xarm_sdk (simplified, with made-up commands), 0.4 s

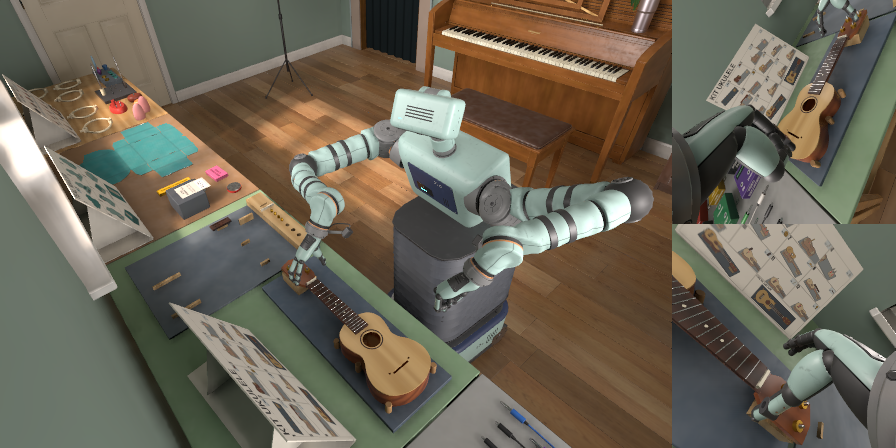R 617 -5 117, -1 3 -100, 100 8 -1, 81, tips 12 -10 103, 20 89 104, 5 89 105. L 472 355 202, 0 0 -100, -94 35 0, 0, tips 18 -37 68, 15 -41 105, 5 -37 62. Base. Camera 980 730 1003, -40 -64 -66, -81 58 -7
right.set_servo_cartesian([616.9, -4.8, 116.7, -179.3, -1.7, 94.7])
right.set_gripper_position(850)
right.move_thumb(12.3, -10.2, 102.9)
right.move_index(19.6, 89.4, 104.1)
right.move_middle(5.4, 88.6, 105.0)
left.set_servo_cartesian([472.1, 354.6, 201.7, 179.7, -0.1, -110.2])
left.set_gripper_position(0)
left.move_thumb(17.8, -37.4, 67.7)
left.move_index(14.8, -40.8, 104.8)
left.move_middle(5.3, -36.9, 62.2)
base.move(0.0, 0.0, 0.0)

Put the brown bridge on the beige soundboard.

right.set_servo_cartesian([619.5, -15.9, 117.0, -179.3, -1.7, 94.6])
right.move_thumb(12.4, -9.9, 103.1)
right.move_index(19.7, 89.6, 104.0)
right.move_middle(5.0, 88.8, 104.6)
left.set_servo_cartesian([472.1, 354.8, 201.7, 179.7, -0.1, -110.2])
left.move_thumb(18.6, -37.1, 68.0)
left.move_index(14.3, -40.9, 105.1)
left.move_middle(5.2, -36.9, 62.1)
